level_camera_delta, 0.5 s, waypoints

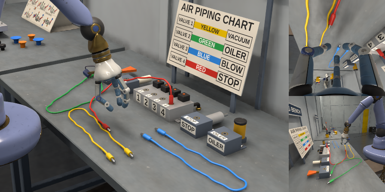R -77 614 1350, 31 94 -14, 88 -22 43, 36, tips 0 -26 147, 23 13 147, -23 13 147. Base. Camera 714, 1 40 92, 100 -1 0

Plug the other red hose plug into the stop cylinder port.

R497542498493479523499t500500500i501501500m500500500 B500500500
